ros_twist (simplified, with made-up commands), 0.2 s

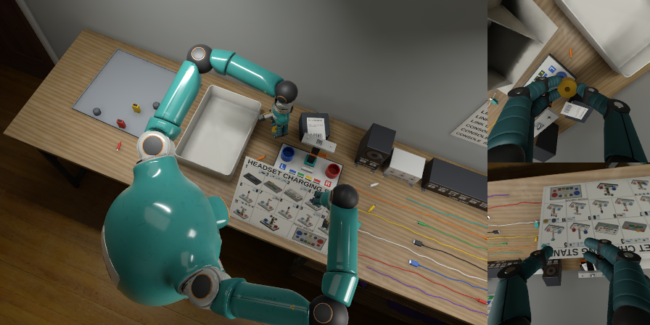R 498 -140 329, 19 16 -97, -67 74 -1, 47, tips 0 -33 146, 12 31 146, -12 31 146. L 485 212 269, 0 1 -100, 9 100 1, 21, tips 0 19 145, 12 -19 146, -12 -19 146. Base. Camera 28 -353 1492, 21 36 -91, 91 -41 6

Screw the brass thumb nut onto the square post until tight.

right_twist: {linear: {x: 0.000, y: 0.000, z: 0.000}, angular: {x: 0.00, y: 0.00, z: 0.00}}
right_gripper: {position: 0.047}
right_thumb: {thumb_x: 0.000, thumb_y: 0.000, thumb_z: 0.000}
right_index: {index_x: 0.000, index_y: 0.000, index_z: 0.000}
right_middle: {middle_x: 0.000, middle_y: 0.000, middle_z: 0.000}
left_twist: {linear: {x: 0.000, y: 0.000, z: 0.000}, angular: {x: 0.00, y: 0.00, z: 0.00}}
left_gripper: {position: 0.006}
left_thumb: {thumb_x: 0.000, thumb_y: 0.000, thumb_z: 0.000}
left_index: {index_x: 0.000, index_y: 0.000, index_z: 0.000}
left_middle: {middle_x: 0.000, middle_y: 0.000, middle_z: 0.000}
cmd_vel: {linear: {x: 0.013, y: -0.100}, angular: {z: -0.30}}
